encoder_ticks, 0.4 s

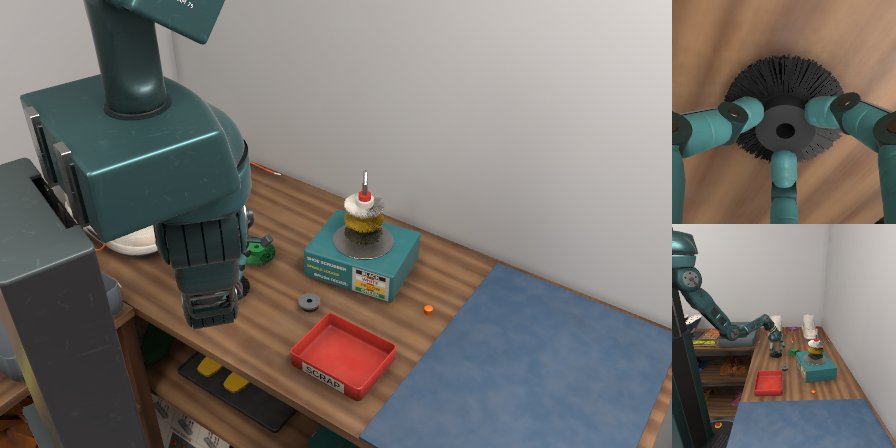R joints -68 26 72 -32 -72 -126, 316 432 814, 0 0 -100, -96 -28 0, 34, tips 0 -24 152, 21 12 152, -23 13 152. Torso joints 703. Base. Camera -193 -639 1839, 48 64 -60, 80 -60 0
1277,2341,2863,1688,1223,619,34,0,-24,152,21,12,152,-23,13,152,703,0,0,2048

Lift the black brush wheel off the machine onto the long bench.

1277,2341,2861,1687,1227,621,39,0,-27,153,24,14,152,-26,15,152,703,0,0,2048
